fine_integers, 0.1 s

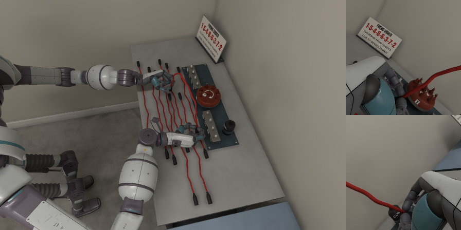R 817 -278 946, 88 34 -33, 38 -92 7, 0, tips 23 46 133, 27 71 135, 9 56 78. L 829 12 920, 48 -78 -40, -86 -52 -2, 0, tips 23 -47 133, 27 -70 136, 9 -56 79. Base. Camera 491 -655 1835, 24 47 -85, 89 -46 0
81747,-27786,94602,-23785,-5298,-17045,0,2279,4591,13271,2729,7065,13531,858,5581,7802,82884,1249,92024,19640,-11285,12999,0,2315,-4656,13260,2707,-7050,13552,881,-5597,7868,0,0,0

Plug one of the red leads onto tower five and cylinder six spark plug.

87043,-25154,94740,-23099,-3043,-17573,45,2580,5894,12667,2969,5784,12822,857,5660,7820,81813,-1736,92237,19302,-9122,13813,0,2603,-5983,12546,2983,-5647,12738,883,-5537,7839,1,3,-2
